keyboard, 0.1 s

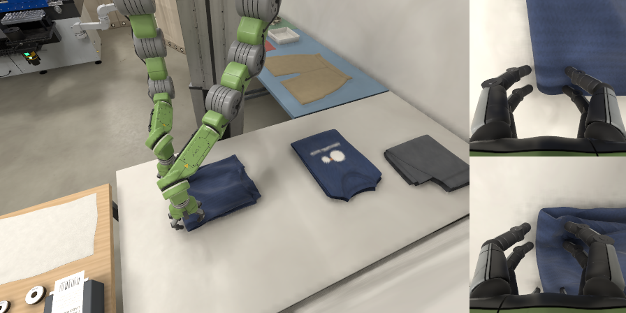R -266 784 498, -1 100 0, 91 1 41, 53, tips 18 -34 147, 18 34 146, -18 34 147, -18 -34 147. L -184 783 324, 0 100 0, 91 0 41, 52, tips 18 34 147, 18 -34 146, -18 -34 146, -18 34 147. Base. Camera 817, -1 78 63, 100 1 0

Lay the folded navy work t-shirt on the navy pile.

R> f2 L> f2
